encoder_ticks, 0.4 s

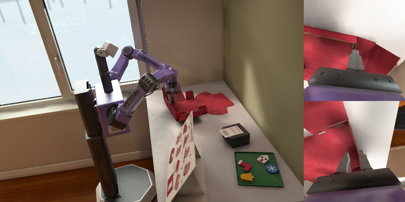R joints 139 11 50 93 -12 -83 -6, 462 -20 912, -5 3 -100, -99 11 6, 30. L joints 139 29 46 106 -31 -80 78, 480 130 883, 5 0 -100, -3 100 0, 0. Torso joints 593. Base. Camera 73 -1558 1825, 14 86 -49, 96 -23 -13
3629,2169,2621,3104,1915,1101,1977,30,3626,2382,2576,3250,1693,1142,2934,0,593,0,0,2048

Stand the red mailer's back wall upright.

3651,2192,2630,3194,1839,1156,1928,30,3620,2381,2573,3252,1681,1153,2934,0,593,0,0,2048
